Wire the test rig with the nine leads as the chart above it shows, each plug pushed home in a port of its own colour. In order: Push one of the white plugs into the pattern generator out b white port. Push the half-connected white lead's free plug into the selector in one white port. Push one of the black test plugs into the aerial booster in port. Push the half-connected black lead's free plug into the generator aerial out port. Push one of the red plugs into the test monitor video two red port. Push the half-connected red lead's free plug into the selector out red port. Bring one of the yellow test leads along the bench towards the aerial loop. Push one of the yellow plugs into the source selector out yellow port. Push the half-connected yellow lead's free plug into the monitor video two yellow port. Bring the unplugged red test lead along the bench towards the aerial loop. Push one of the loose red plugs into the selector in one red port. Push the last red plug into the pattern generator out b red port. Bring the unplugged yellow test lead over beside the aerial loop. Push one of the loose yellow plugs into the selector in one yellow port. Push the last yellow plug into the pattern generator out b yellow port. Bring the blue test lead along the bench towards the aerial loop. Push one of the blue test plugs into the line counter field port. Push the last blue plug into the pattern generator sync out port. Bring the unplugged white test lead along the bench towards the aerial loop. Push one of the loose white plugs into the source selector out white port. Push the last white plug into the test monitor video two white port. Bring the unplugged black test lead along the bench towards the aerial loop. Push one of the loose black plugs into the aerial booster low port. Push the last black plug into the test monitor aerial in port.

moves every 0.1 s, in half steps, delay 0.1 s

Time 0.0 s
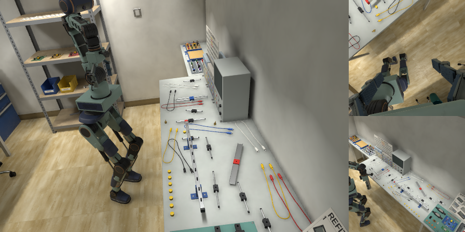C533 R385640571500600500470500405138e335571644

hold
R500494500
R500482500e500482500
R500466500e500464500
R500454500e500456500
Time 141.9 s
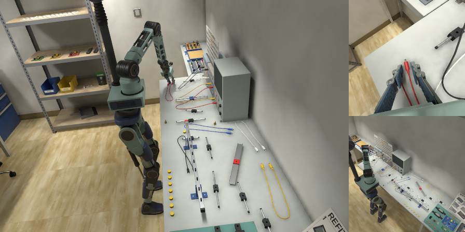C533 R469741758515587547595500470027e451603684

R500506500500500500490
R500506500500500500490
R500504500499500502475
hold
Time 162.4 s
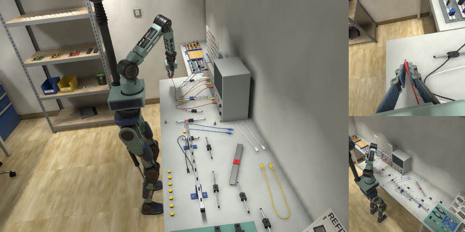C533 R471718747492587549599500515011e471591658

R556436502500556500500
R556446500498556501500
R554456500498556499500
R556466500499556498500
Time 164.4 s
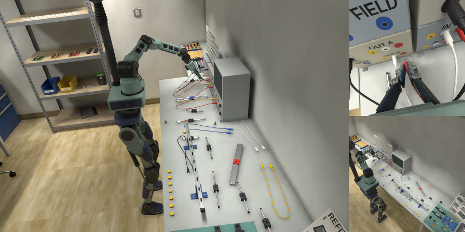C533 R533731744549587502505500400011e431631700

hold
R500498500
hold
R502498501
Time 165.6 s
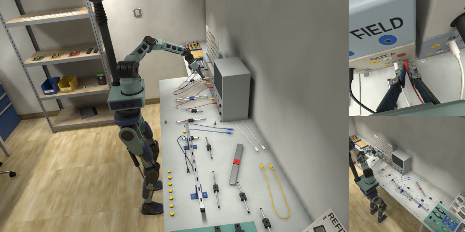C533 R539730745549587503506500400011e438633698

R525496502500500494500
R523496502
R523494502
hold
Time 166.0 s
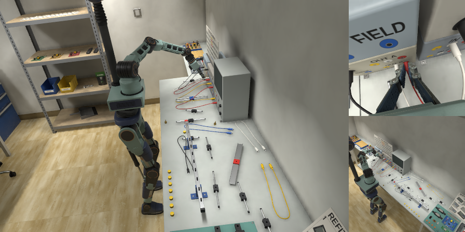C533 R540730745549587503506500400011e439634698

R513496501
R502498501501500498500
R498498501e490498503
R496498501500500500500e490502503
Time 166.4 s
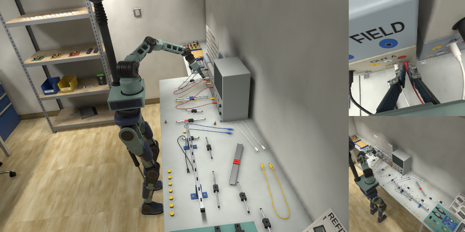C533 R540730745549587503506500400011e439634698

hold
hold
hold
R496498499500500500510
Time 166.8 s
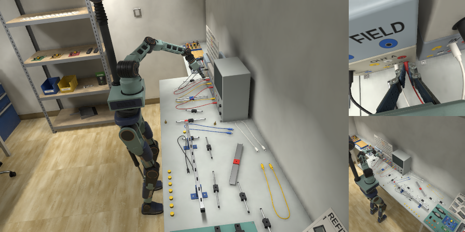C533 R540730745550587503506500400011e438634699

R496498499500500500508
hold
hold
R492492500
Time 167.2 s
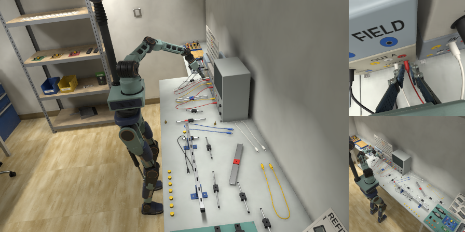C533 R540730745550587503506500400019e437634699

R477478498
R465454499500500500507
R460428498
R468402498
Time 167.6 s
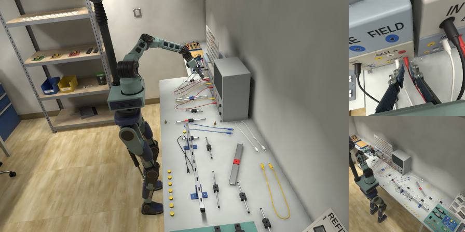C533 R534723745550587503506500400021e433628699

R485386498
R497382482e477430481
R501390454499502498500
R498414422
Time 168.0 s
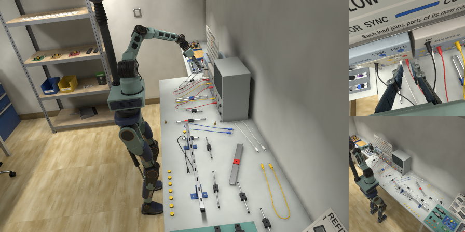C533 R531699742550587504506501400026e425612697

R497454391499504496500
R498486372499506496500
R496498373500506494500
R495500371500504494500e489442459
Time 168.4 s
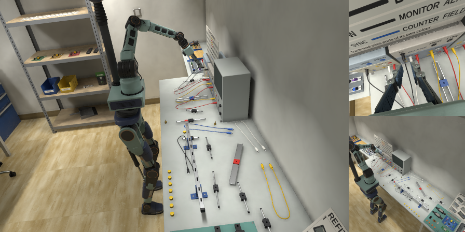C533 R530690718553585503503501400026e419594689

R495500371498504494500e501444454
R497500369499506496500e515440447
R495502371499506498500
R496502367500506500500
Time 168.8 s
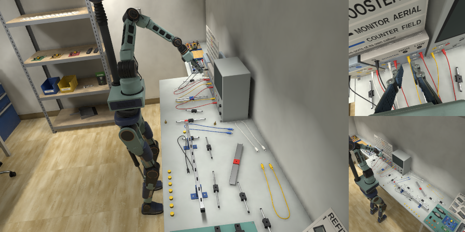C533 R529690689556583502500502400026e420580677

R497500369501506502500
R495500371500504506500
R496500373501504510500
R496500373501506512500
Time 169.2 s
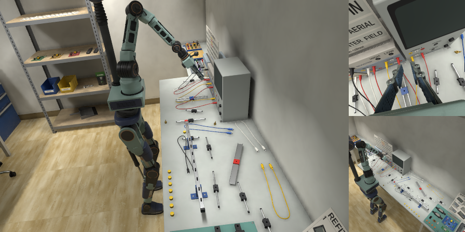C533 R528690660554584501497503400026e431566658

R495500371502504514500
R495500375501504512500
R497500371501506510500e523484415
R496502375502504508500e518490425
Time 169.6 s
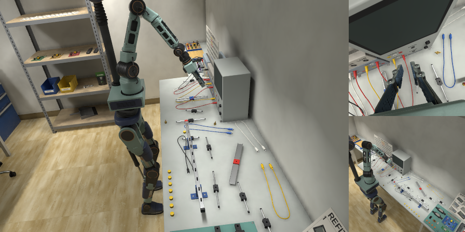C533 R527690633547588500494504400026e439559635

R496502379502504508500e514494426
R497500379499504504500
R498500383498506501500
R495502386499506498500
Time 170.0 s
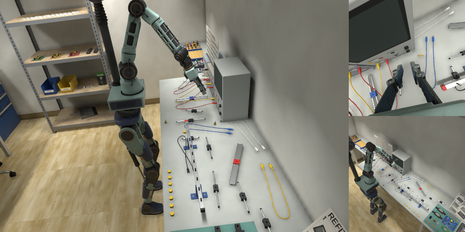C533 R526690607543590500491504401026e442557618

R501500386499504496500
R509500382498504494500
R522500377498506492500
R536500375497506490500
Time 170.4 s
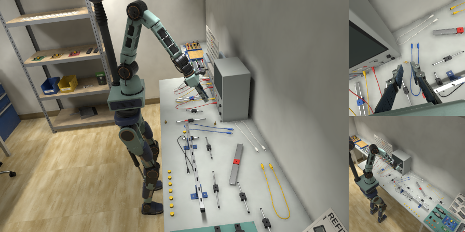C533 R527690582546589498487504401026e444558603

R551500379497506490500e532526440
R563498386497506490500
R571498391497506490500
R575498390496506491500
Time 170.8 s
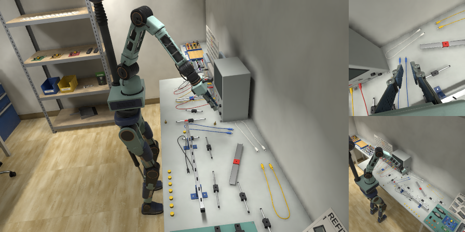C533 R539690556552586495484504401026e450563590

R577498391496506491500
R578498395495506489500
R578498393495506489500
R578498393496506491500
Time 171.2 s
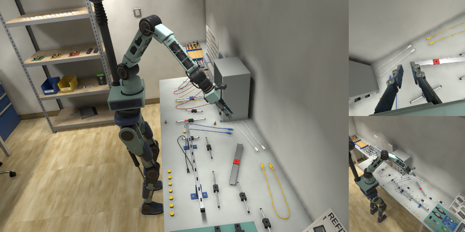C533 R555690533557582491480503402026e461574580

R578504395496506491500
R575514400496506491500
R562534414496506491500
R547560436496506493500e535582460
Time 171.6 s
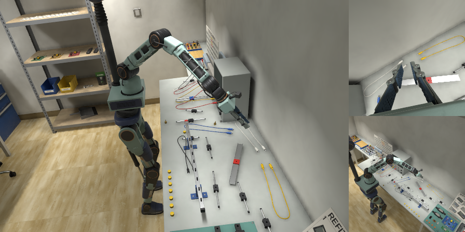C533 R572692510561578487477502403026e472589570

R531580459497506495500e528576466
R518590481497506497500e517564471
R507590494e508554473
R502584501498504499500e506550476
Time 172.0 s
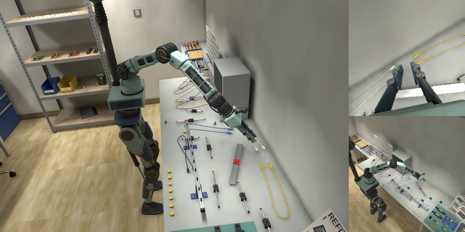C533 R577710503562577484474501403026e478606563

R500576500e504548476
R501558502e501538481
R500534500499502498500e499522490
R500514500e501510496
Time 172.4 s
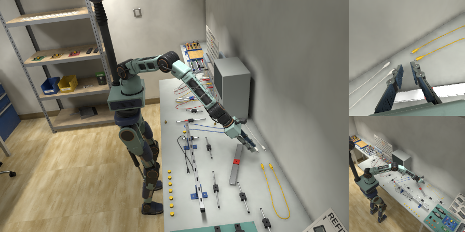C533 R577725503562576483472501404026e479616558

Re500502500
hold
hold
B500499500
B500497500
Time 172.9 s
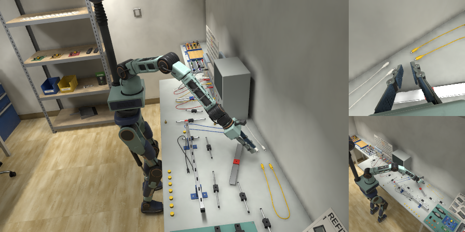C533 R577726503563576482472501404026e479617557

B501493500
B501489500
B501486500
B501483500
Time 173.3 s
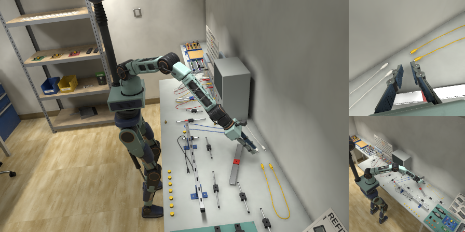C533 R578725500562576482472500404026e480617555

B501479499
B502476499
B502474500
B502471500
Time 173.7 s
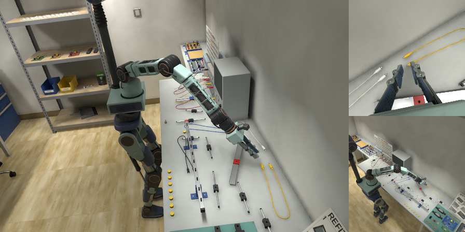C533 R579725491562576482472501404026e481617546

B502469500
B503466499
B503466499
B503464499
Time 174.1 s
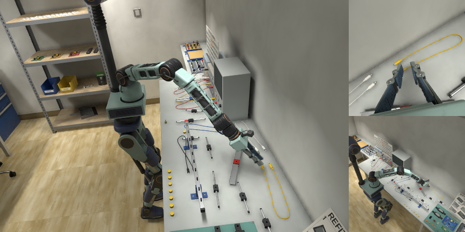C533 R580726478562576482471501404026e483617533

R500500500 B503463500
B503461500
B503461500
B503462499
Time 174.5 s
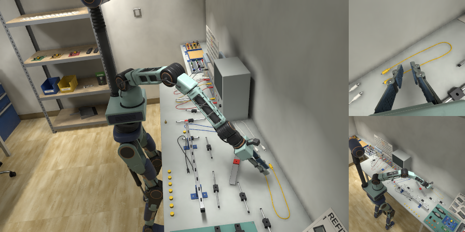C533 R583725461562576482471501404026e485617516

B503462499
B502463499
B502464500
B503464500
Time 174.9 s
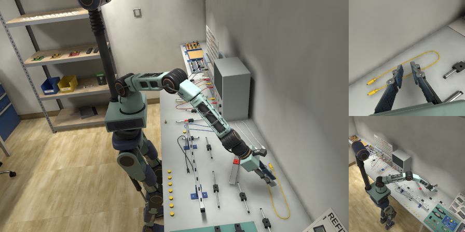C533 R585726444562576482471501404026e487617500

B503465500
B502468499
B502471499
B502473499
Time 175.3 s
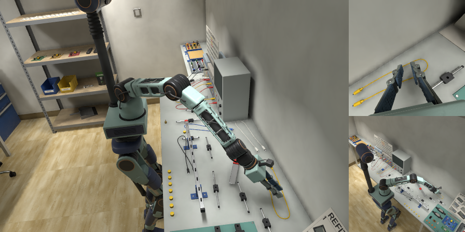C533 R587726429562576482471501404026e489617484

B502476500
B502478500
B502482500
B501485500
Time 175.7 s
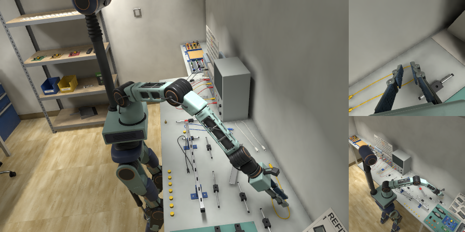C533 R588726418562576482471501404026e491617473

B501488500
B500491500
B500495500
hold
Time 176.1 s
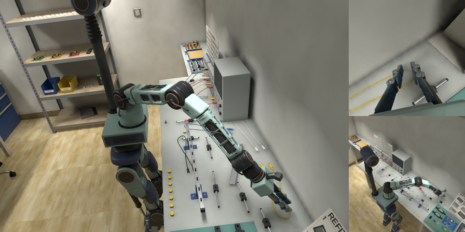C533 R589726412562576482471501404026e492617468

hold
hold
hold
R498516499500500500497
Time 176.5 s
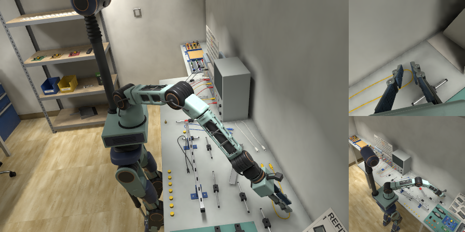C533 R589725412562576482471501404026e492617468

R493532498500500500497
R491546496
R488552495
R491546498501500502500
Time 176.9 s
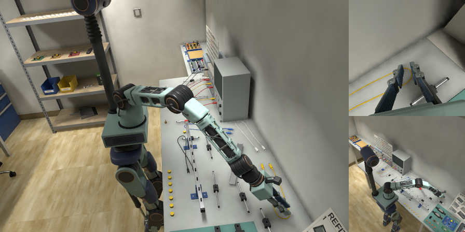C533 R588731412562576482471501404023e491621465

R495538497
R500528500
R498524499
R499512498
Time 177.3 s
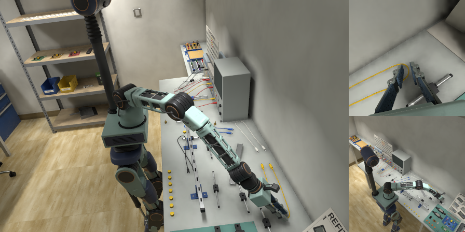C533 R587740412561577482471500404023e491628463

hold
hold
R501504502500500500477
hold
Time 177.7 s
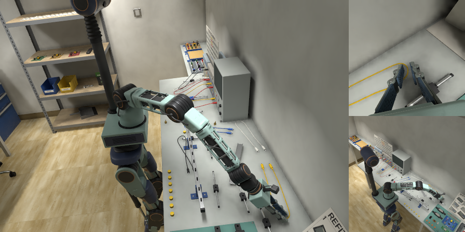C533 R587741411562576481471500404023e491629462

hold
hold
hold
hold
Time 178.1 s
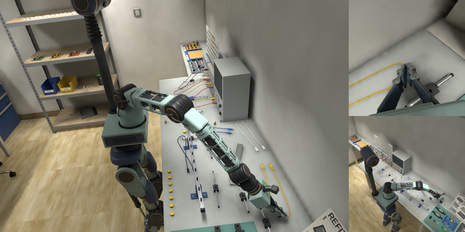C533 R587741411562576481471500404003e490629462

hold
hold
R500502500
R501492502
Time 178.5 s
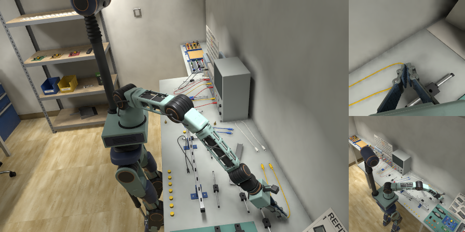C533 R587741411562576481471500404003e490629462

R501474502
R502450508
R503434518
R505420534
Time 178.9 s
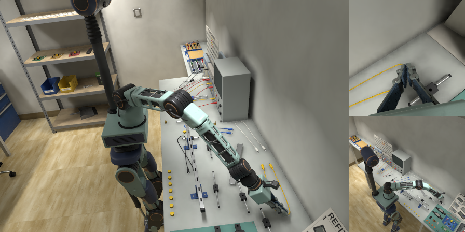C533 R587734413562576481471500404003e490624463

R507410550
R508402564
R510398572
R511392576e508408595
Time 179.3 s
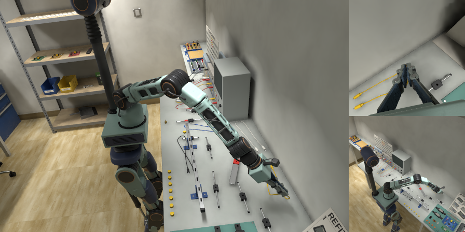C533 R589714424562576481471500404003e489606471

R509394576e506418604
R510398578501500502500e497426600
R507396583501498502500e491432600
R508396585
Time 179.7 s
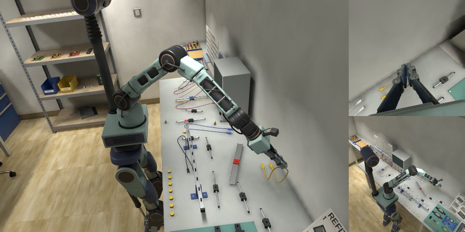C533 R591691441562576481471500404003e489587491

R506400585501498502500
R506402587
R504404588501498502500
R497412592499496504500
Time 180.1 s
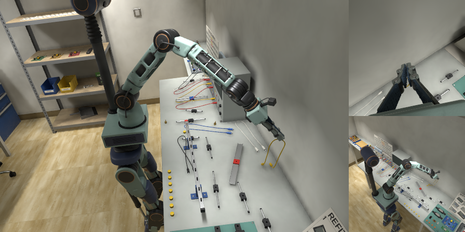C533 R592669460562577482472501404003e484575511

R489416602500496506500
R476428607502498508500
R462444609503498512500
R451458612504496515500e448474563
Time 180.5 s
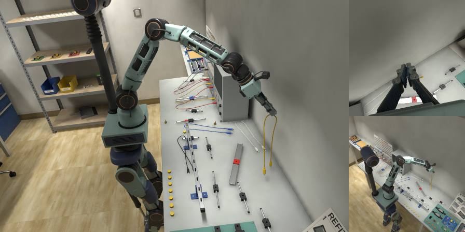C533 R588652482559579485475500403003e474567527

R440474611503496520500e450480554
R433486615504496524500
R427496610506498523500
R426498606507498525500
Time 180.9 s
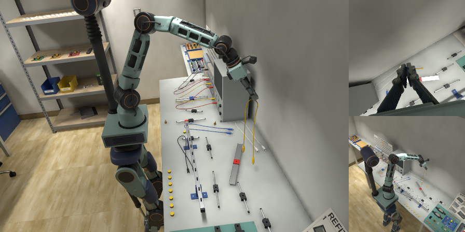C533 R574647507548587489477500403003e462561539

R425496608505496528500
R423490611506496530500
R423486609506498531500
R423480609506498531500e485500521
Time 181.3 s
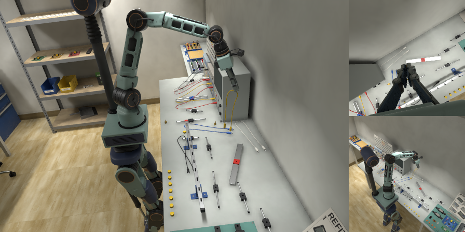C533 R558645530530595493479500402003e452558542

R425474608506496531500e490502523
R425468608508496529500
R426468606507496525500
R427468608505496519500
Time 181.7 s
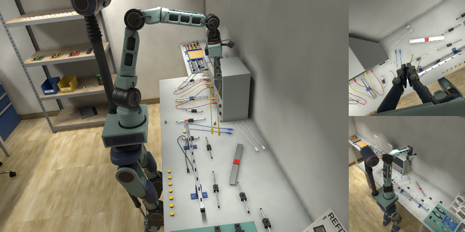C533 R542639553510599498481500402003e448558545

R427472610501496512500
R428476614
R434482610501498502500
R437490616501496498500
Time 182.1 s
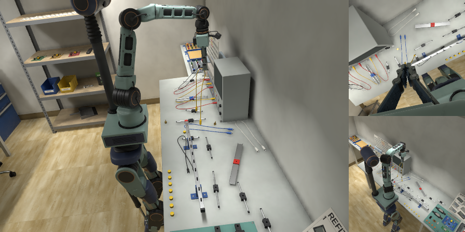C533 R526634577503600499483499401003e443557546

R440496619499496490500
R443498616498498476500e456496507
R447498613496498460500
R450500608495496450500
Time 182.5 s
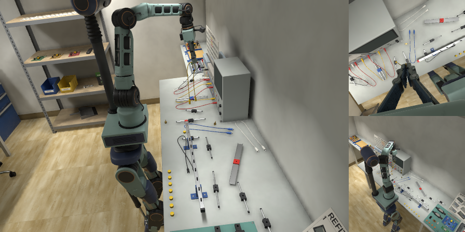C533 R513633602516599497485500401003e435556548

R454502603494498446500
R453506605495498450500
R448512611496496460500
R445518615498496469500
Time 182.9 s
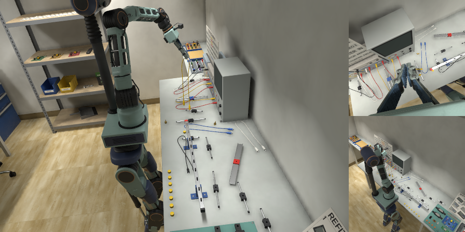C533 R502634625552585493488500401003e425557553

R445522615499498480500e453548591
R443526616499498488500e458558594
R445530614500496494500
R447530607
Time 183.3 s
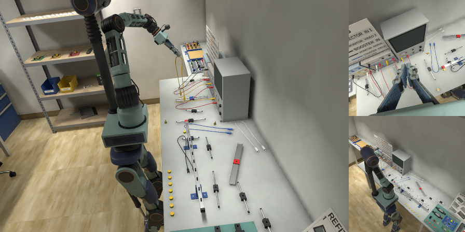C533 R490639651563577493489499401003e415567572

R451528599502496499500
R459526587
R465522573
R473516557500498500500
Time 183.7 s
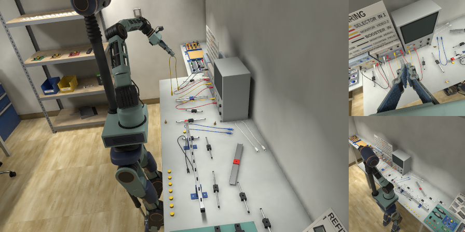C533 R479645671564577494491500400003e413582589

R480510542
R488506526
hold
hold
